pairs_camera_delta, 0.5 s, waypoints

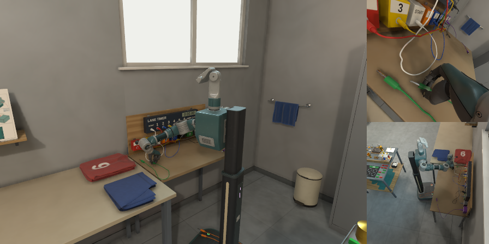R -231 309 1680, -7 93 35, 61 -24 76, 9, tips 15 34 124, 23 57 126, 6 59 124, -10 41 58, -21 40 52. Base. Camera 1556, 0 -96 -26

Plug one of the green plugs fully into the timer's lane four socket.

position x=+9 y=-47 z=-22 rotation rx=+0.4 ry=+0.3 rz=+0.7 grip=-9 thumb thumb_x=+2 thumb_y=+19 thumb_z=-6 index index_x=-2 index_y=-11 index_z=-4 middle middle_x=+0 middle_y=-7 middle_z=-3 ring ring_x=-1 ring_y=+1 ring_z=-1 little little_x=+0 little_y=+1 little_z=-1 | base forward=+0 left=+0 turn_left=+0.0
